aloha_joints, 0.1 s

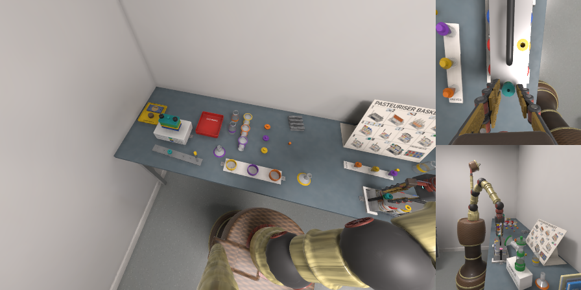R joints 53 24 29 78 0 48 30, 414 -508 134, 0 0 -100, -99 -13 0, 33. Torso joints 280. Base. Camera 37 205 893, 45 15 -88, 30 -95 0
[0.924, 0.416, 0.510, 1.368, -0.001, 0.841, 0.518, 0.25, 0.280, 0.000, 0.000, 0.000]

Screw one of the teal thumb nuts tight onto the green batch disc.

[0.924, 0.417, 0.509, 1.367, 0.000, 0.843, 0.011, 0.25, 0.280, 0.000, 0.000, 0.000]
